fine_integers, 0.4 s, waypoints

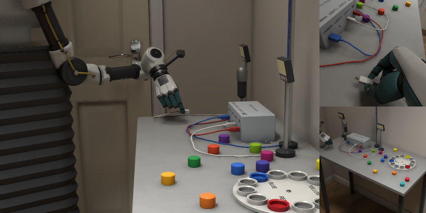R 462 -332 865, 38 -22 -90, -50 -87 1, 1, tips 15 34 123, 16 56 125, 6 44 69, -10 40 60, -21 40 54. Base. Camera -394 -1654 1202, 49 85 -20, 86 -51 -3
46178,-33206,86493,28507,-7587,6521,108,1496,3414,12346,1604,5642,12496,639,4404,6856,-981,3993,6043,-2082,4032,5441,0,0,0

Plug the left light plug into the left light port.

45395,-40735,91253,28573,-7476,6526,8,1693,5081,11737,1895,4072,11863,641,4408,6509,-978,4090,5698,-2113,4074,5151,4,0,1
